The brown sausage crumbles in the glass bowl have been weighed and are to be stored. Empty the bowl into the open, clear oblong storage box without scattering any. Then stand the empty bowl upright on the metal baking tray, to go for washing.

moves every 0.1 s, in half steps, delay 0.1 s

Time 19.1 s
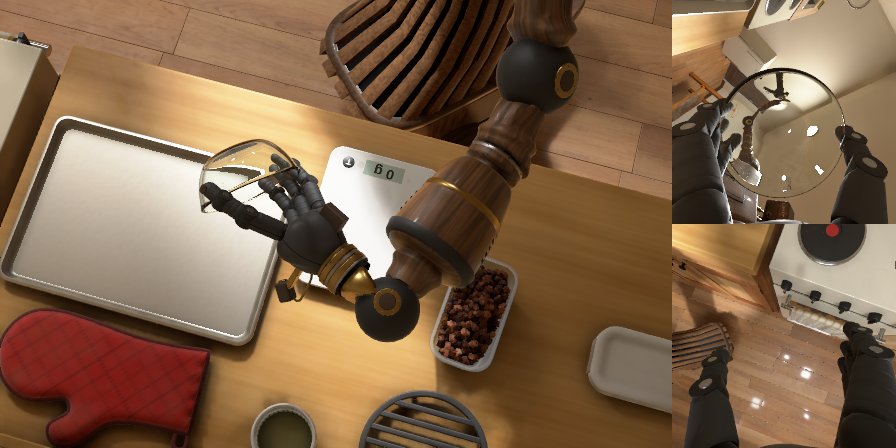C572 R359807489507590457401500484126t500425645i523574647m500574647r477574647e429785547 L466792356428507569452423458126t500572644i523434647m500426646r477440647e556782387

L455504522465508500500
L458508519465506500500
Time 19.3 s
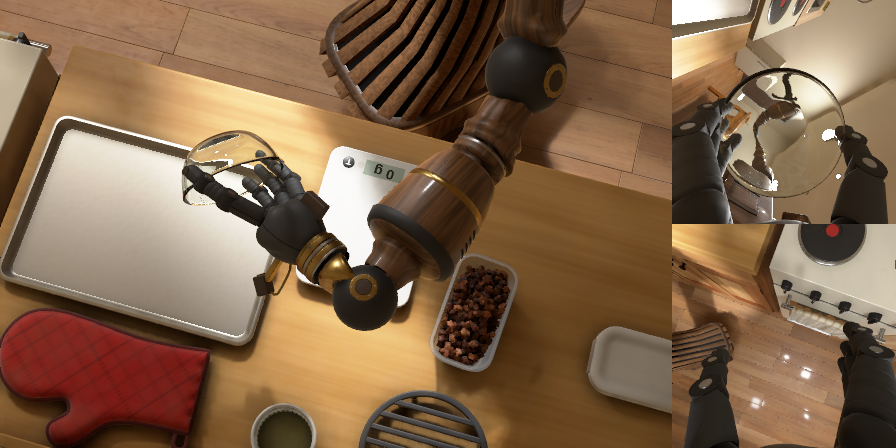C572 R359807489507590457401500484126t500425645i523574647m500574647r477574647e429785547 L460792358430516570452418470126t500572644i523434647m500426646r477440647e552782387

L462510517465506500500
L463510516465506500500
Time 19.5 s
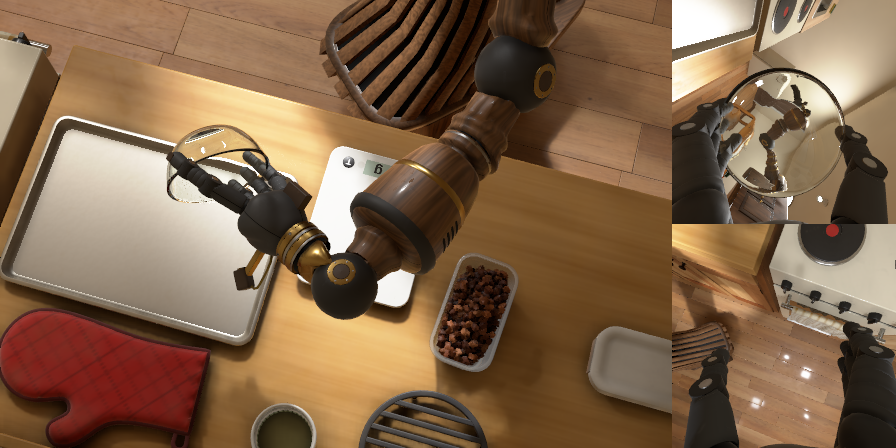C572 R359807489507590457401500484126t500425645i523574647m500574647r477574647e429785547 L456794360432525569451414483126t500572644i523434647m500426646r477440647e549783387

L464512514465506500500
L467516510463506501500
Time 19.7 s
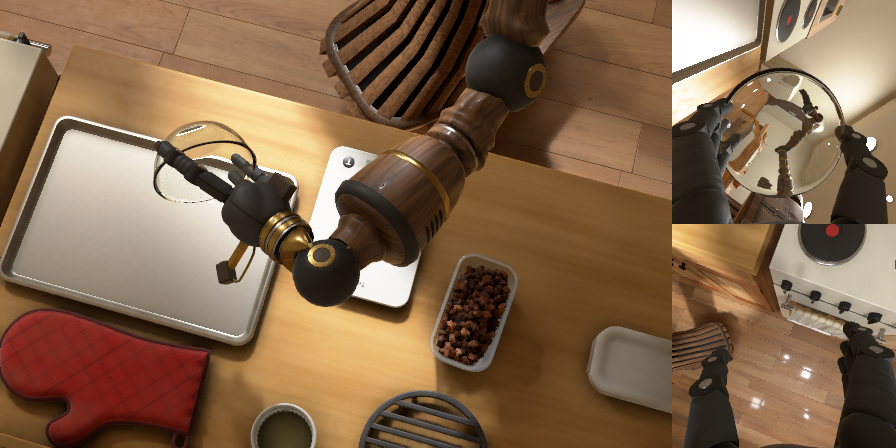C572 R359807489507590457401500484126t500425645i523574647m500574647r477574647e429785547 L452796362434534567451413496126t500572644i523434647m500426646r477440647e546783388

L468516508463504501500
L471516504464504498500
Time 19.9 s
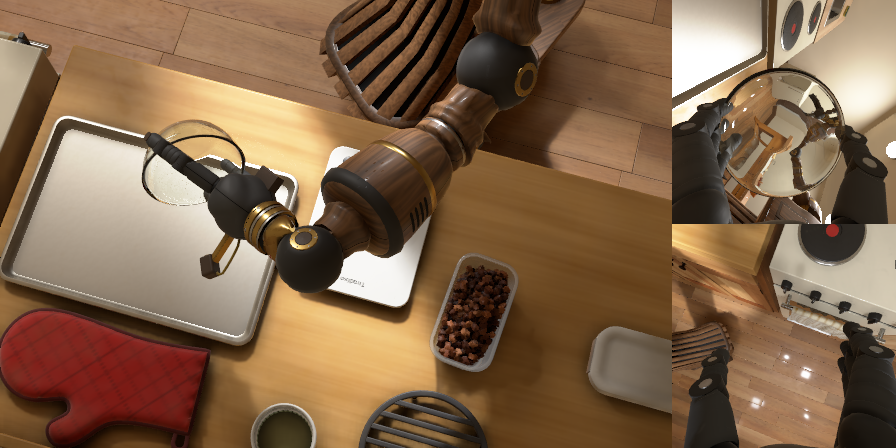C572 R359807489507590457401500484126t500425645i523574647m500574647r477574647e429785547 L448798363435543563452413510126t500572644i523434647m500426646r477440647e544784389

L473518503464506498500
L474520501464506498500
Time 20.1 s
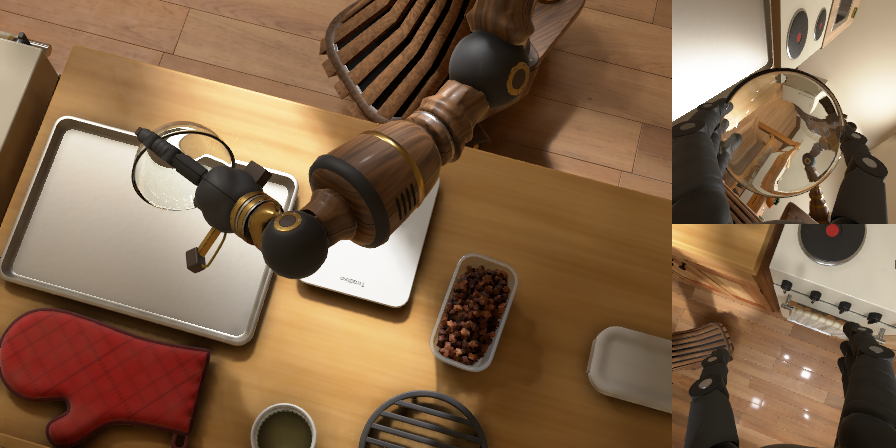C572 R359807489507590457401500484126t500425645i523574647m500574647r477574647e429785547 L445800363436552557452415522126t500572644i523434647m500426646r477440647e542785390

L476520500464504498500
L479520496464504498500
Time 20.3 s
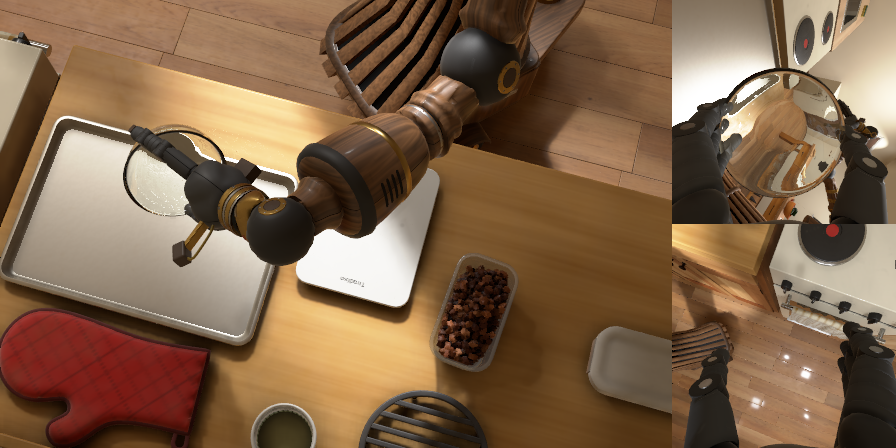C572 R359807489507590457401500484126t500425645i523574647m500574647r477574647e429785547 L442803363438559551452419535126t500572644i523434647m500426646r477440647e539785391

L480522496464504498500
L482524493464504498500
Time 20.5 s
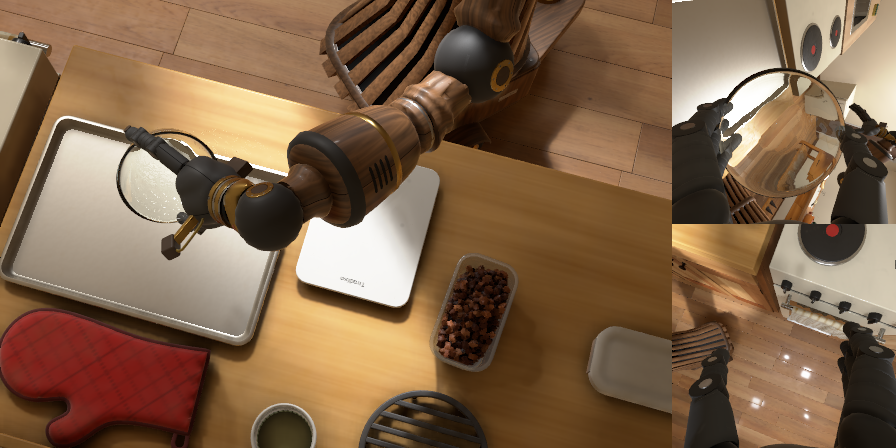C572 R359807489507590457401500484126t500425645i523574647m500574647r477574647e429785547 L440805363438564545452424544126t500572644i523434647m500426646r477440647e537787393

L482526493465504496500
L485526491464504494500
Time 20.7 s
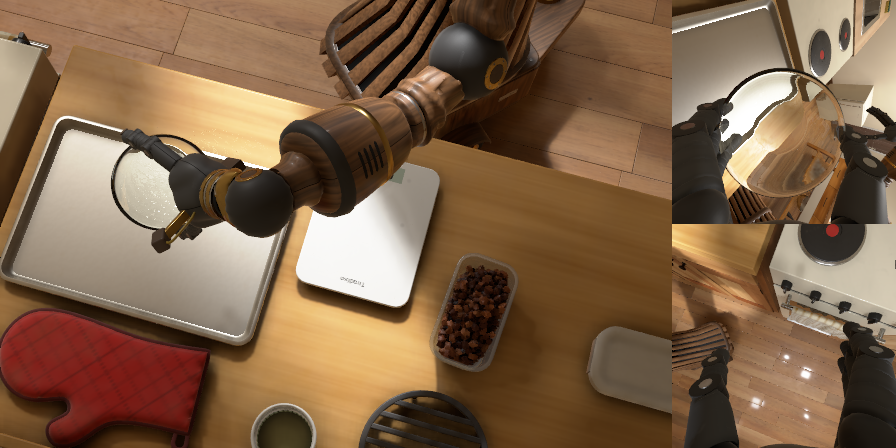C572 R359807489507590457401500484126t500425645i523574647m500574647r477574647e429785547 L437809361440572535453433557126t500572644i523434647m500426646r477440647e536788395

L487528490464504494500t500464504i500520503m500518506r500519501
L490532491464506494500
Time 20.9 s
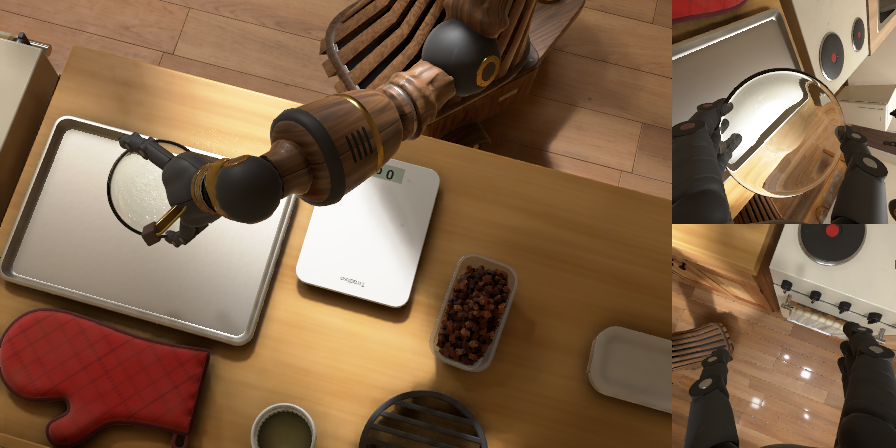C572 R359807489507590457401500484126t500425645i523574647m500574647r477574647e429785547 L435812360442577526453443567126t500572644i523434647m500426646r477440647e534790397

L491534491464506494500
L493538490465504491500
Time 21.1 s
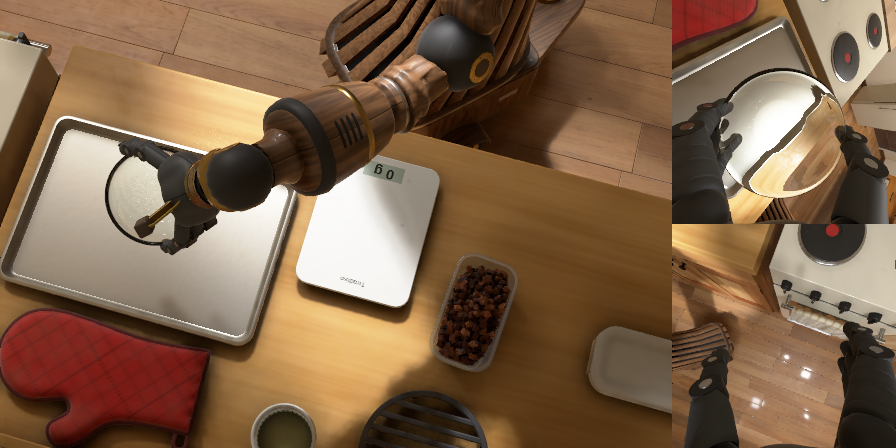C572 R359807489507590457401500484126t500425645i523574647m500574647r477574647e429785547 L434816359444582516453453575126t500572644i523434647m500426646r477440647e532792399

L494546492465504491500
L496556495465506490500
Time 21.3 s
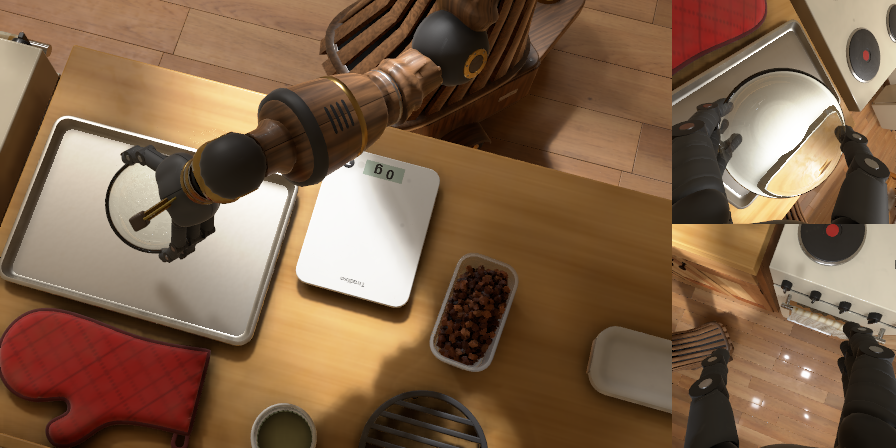C572 R359807489507590457401500484126t500425645i523574647m500574647r477574647e429785547 L433821357447585506453465581126t500571644i523434647m500426646r477440647e531794402

L497568499468508488500
L495576504475506489500
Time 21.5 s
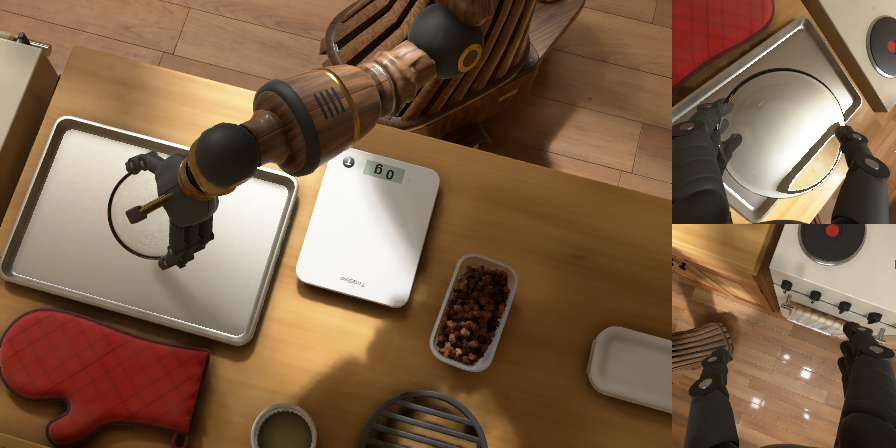C572 R359807489507590457401500484126t500425645i523574647m500574647r477574647e429785547 L433828356451587496454478586126t500571644i523434647m500426646r477440647e530797406

L493580508481504491500
L493564508489504494500
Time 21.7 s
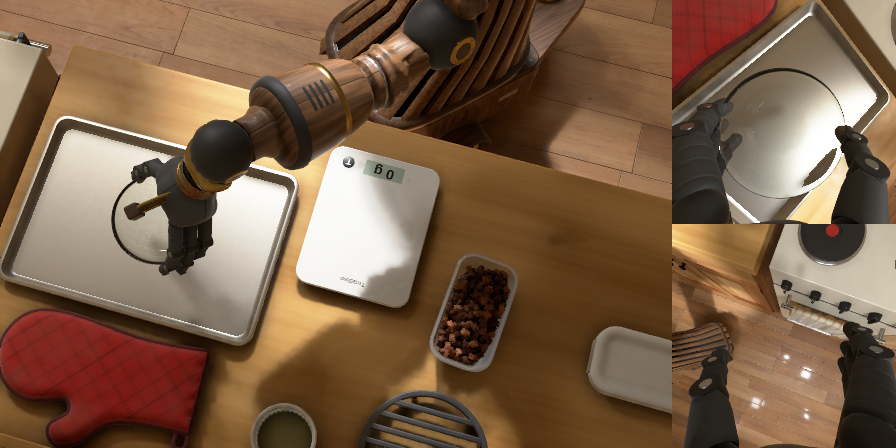C572 R359807489507590457401500484126t500425645i523574647m500574647r477574647e429785547 L432837357454588490456487589126t500572644i523434647m500426646r477440647e528799411

L496540506497502497500
L500524504
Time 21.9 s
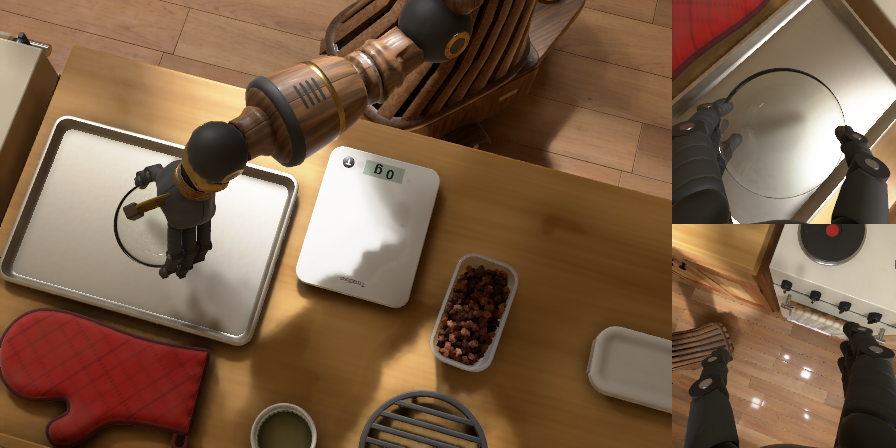C572 R359807489507590457401500484126t500425645i523574647m500574647r477574647e429785547 L431843357456589487457491590126t500572644i523434647m500426646r477440647e527801414

L502514504
L501504502
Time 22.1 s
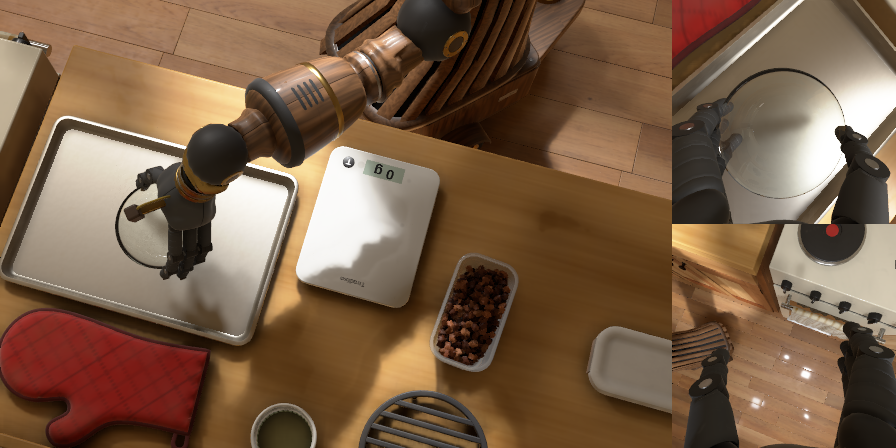C572 R359807489507590457401500484126t500425645i523574647m500574647r477574647e429785547 L431846358456589487457491590126t500572644i523434647m500426646r477440647e527801415

hold
hold
L502502499t500482504i500510502m500509503r500509501
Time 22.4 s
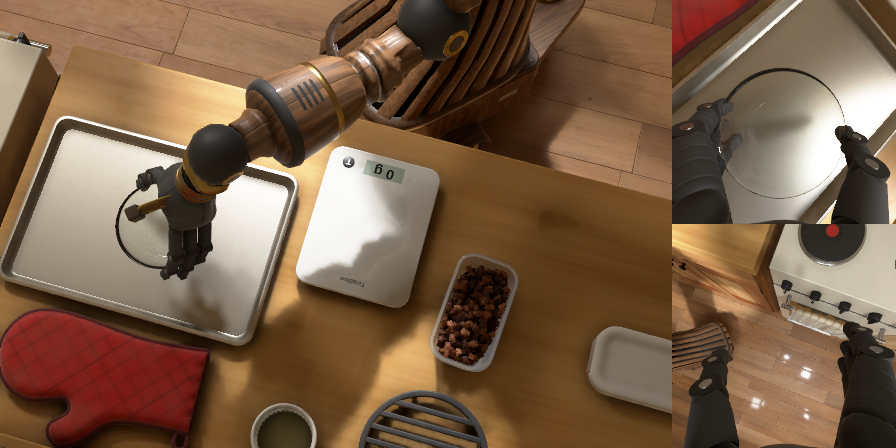C572 R359807489507590457401500484126t500425645i523574647m500574647r477574647e429785547 L431846358456589487457491590126t500572644i523434647m500426646r477440647e526802415

Lt500501500i500500501m500500501r500500501
L503500501t500501500i500499500m500499500r500498500
Lt500502500i500498500m500498499r500497500
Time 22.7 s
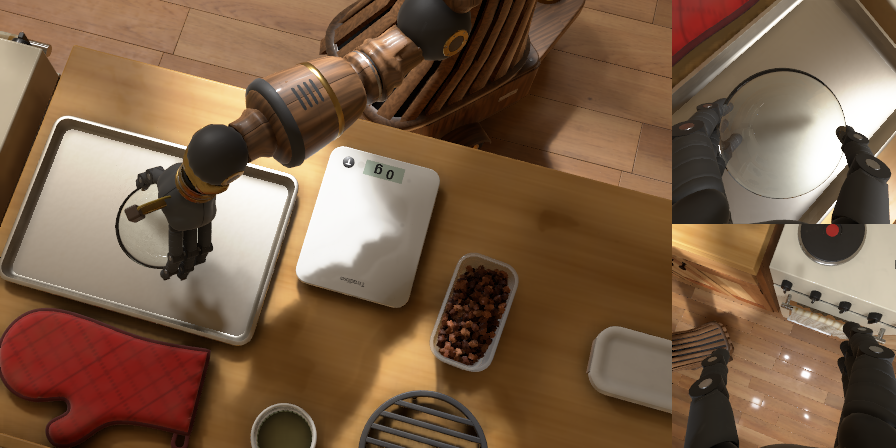C572 R359807490507590457401500484126t500425645i523574647m500574647r477574647e429785547 L431846358456589487457491590126t500573643i523433647m500425645r477440647e527802415

L500500500500500500500t500502501i500497500m500498499r500497500
Lt500505500i500494500m500494497r500488500
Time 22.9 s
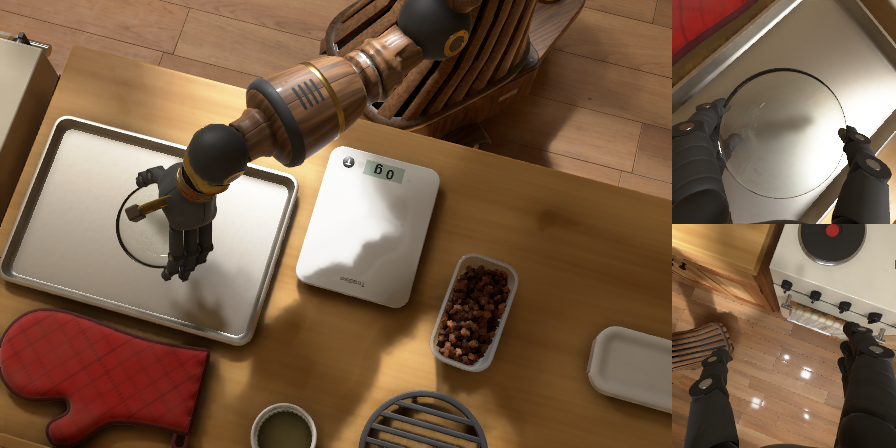C572 R359807490507590457401500484126t500425645i523574647m500574647r477574647e429785547 L431846358456589487457491590126t500576643i523432646m500423645r477438647e527802415

Lt500509496i500484494m500487491r500479494
Lt500512493m500487491r500481493
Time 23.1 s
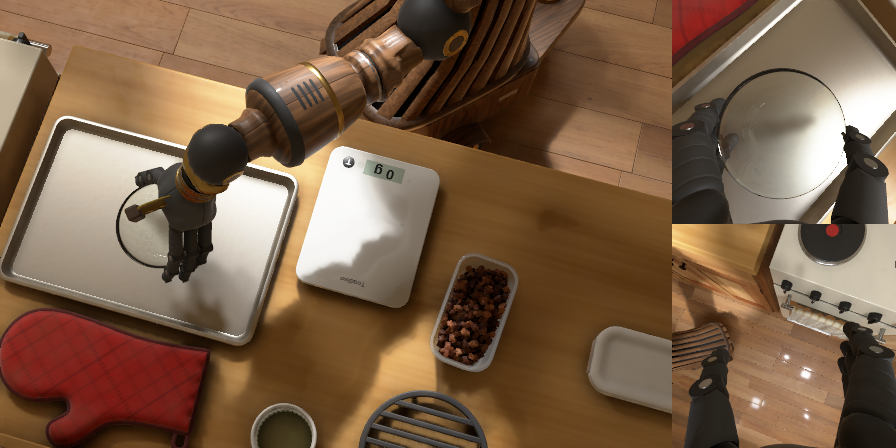C572 R359807490507590457401500484126t500425645i523574647m500574647r477574647e429785547 L431847358456589487457492590126t500578643i523428646m500421644r477433647e527802415

Lt500507495m500494495r500489494
Lt500504498i500497497m500501501
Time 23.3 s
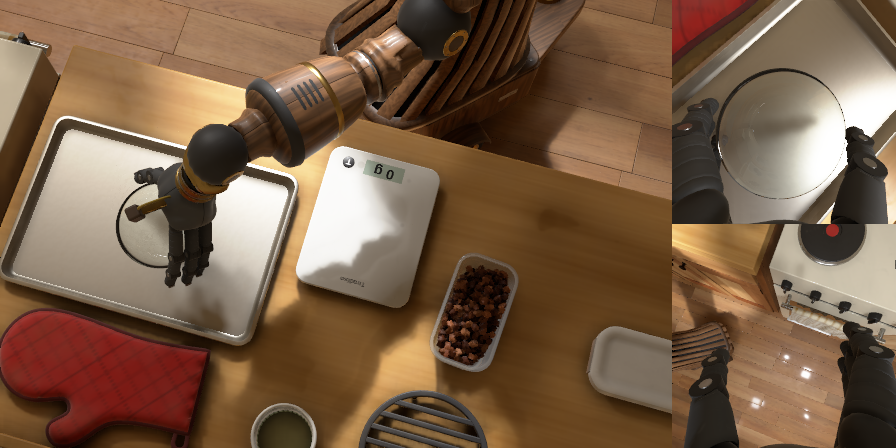C572 R359807490507590457401500484126t500425645i523574647m500574647r477574647e429785547 L431847358456589487457492590126t500583640i523418643m500413638r477420643e527802415

Lm500505504
Lm500504503
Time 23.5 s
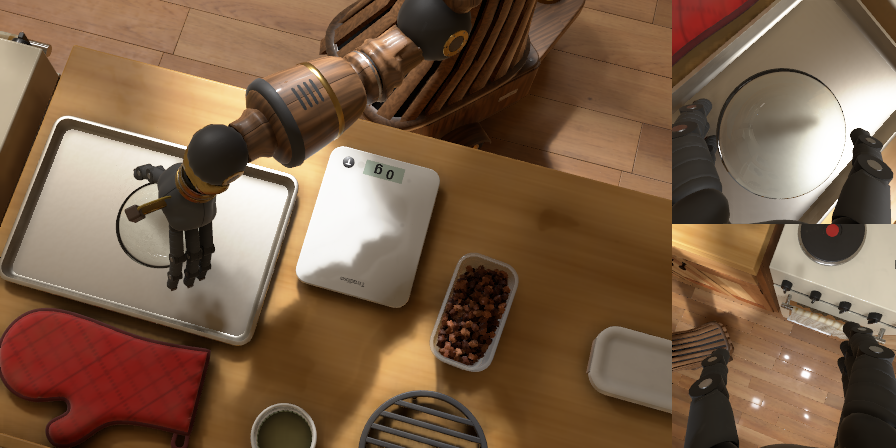C572 R359807489507590457401500484126t500425645i523574647m500574647r477574647e429785547 L431847358456589487457491590126t500587638i523415641m500411637r477416640e527802415

Lt500499500
Li500499500
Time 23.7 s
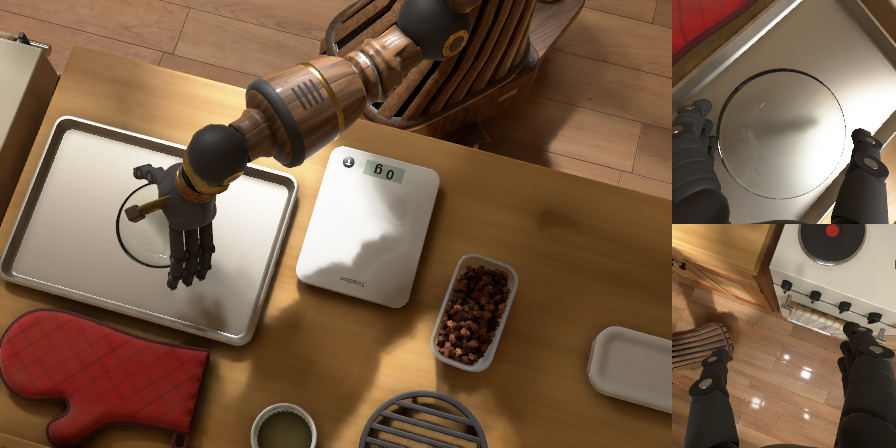C572 R359807489507590457401500484126t500425645i523574647m500574647r477574647e429785547 L431847358456589487457491590126t500588638i523416640m500414640r477415640e527802415

L505492502
L513478505
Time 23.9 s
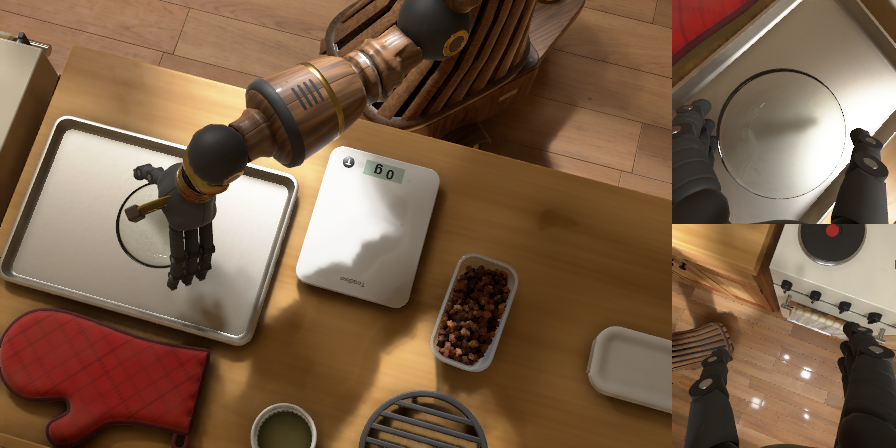C572 R359807489507590457401500484126t500425645i523574647m500574647r477574647e429785547 L431846358456589487457491590126t500586638i523415640m500415640r477415640e527802415

L521460508
L530444508
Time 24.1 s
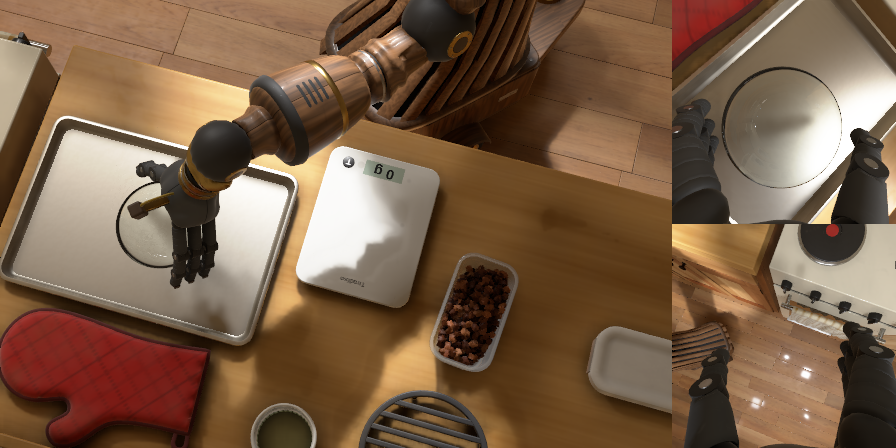C572 R359807489507590457401500484126t500425645i523574647m500574647r477574647e429785547 L433843358456589487457492590126t500586638i523415640m500415640r477415640e528802415

L537432510
L541428513
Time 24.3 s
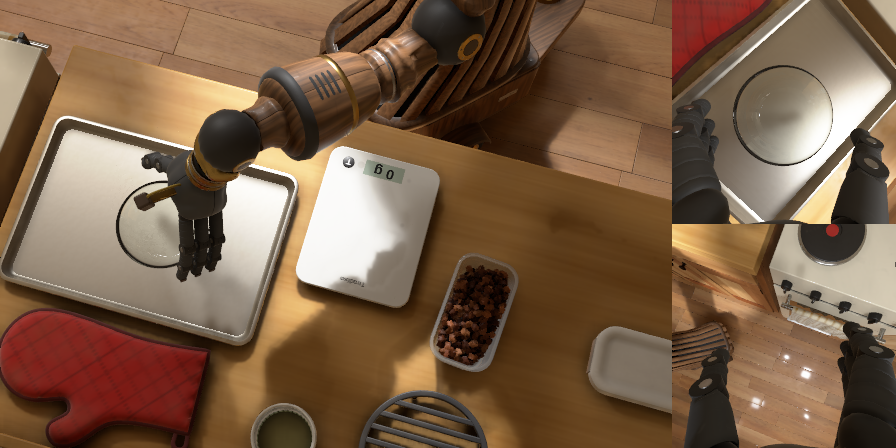C572 R359807489507590457401500484126t500425645i523574647m500574647r477574647e429785547 L437837359456589487457492590126t500586638i523415640m500415640r477415640e531803414

L536434512
L528448509
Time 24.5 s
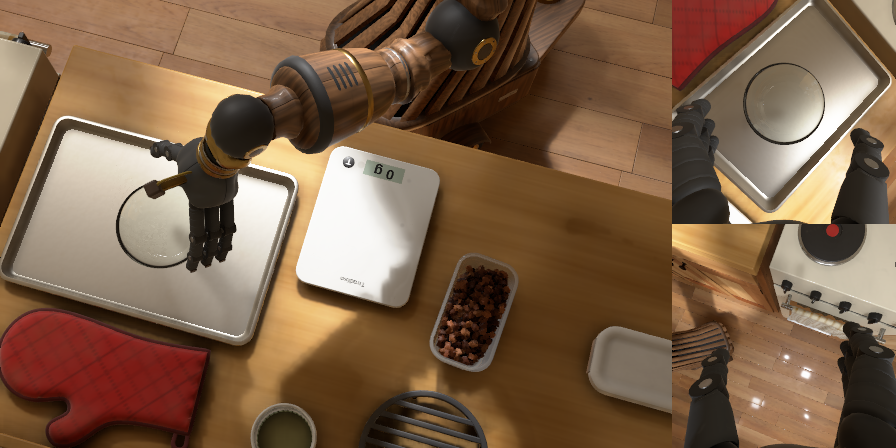C572 R359807489507590457401500484126t500425645i523574647m500574647r477574647e429785547 L441829361456589487457492590126t500586638i523415640m500415640r477415640e536803412

L518466505
L508486503
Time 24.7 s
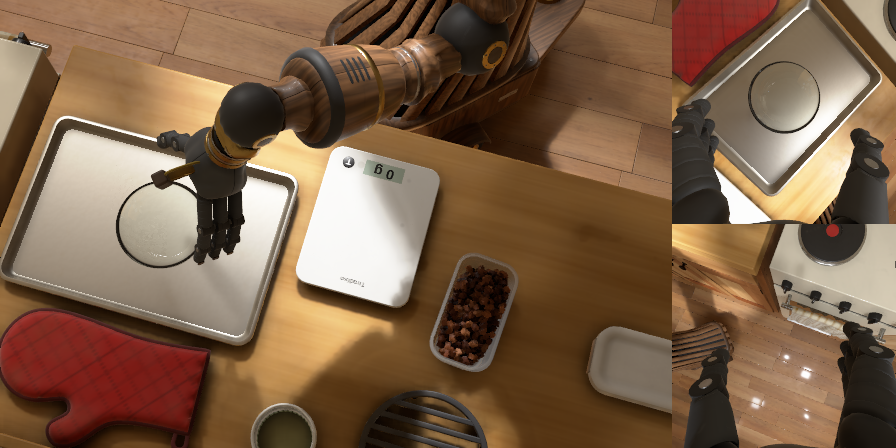C572 R360807489507590457401500484126t500425645i523574647m500574647r477574647e429785547 L444825361456589487457492590126t500586638i523415640m500415640r477415640e539802410

hold
hold
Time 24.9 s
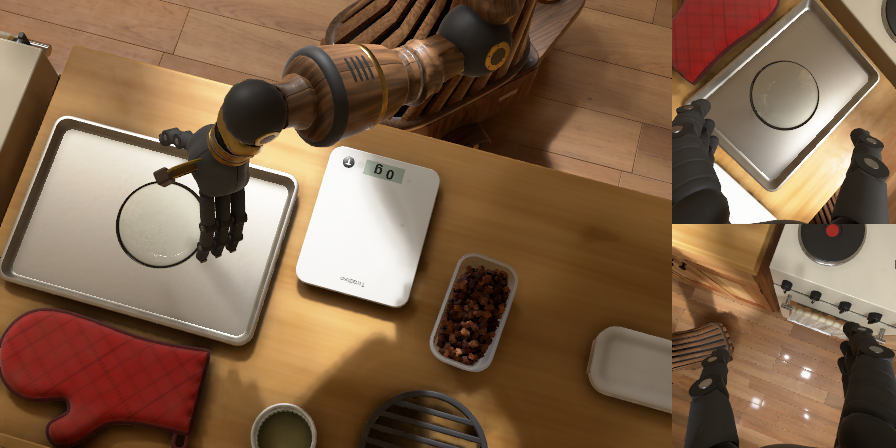C572 R359807490507590457401500484126t500425645i523574647m500574647r477574647e429785547 L445823362456589487457492590126t500586638i523415640m500415640r477415640e540802409

hold
hold
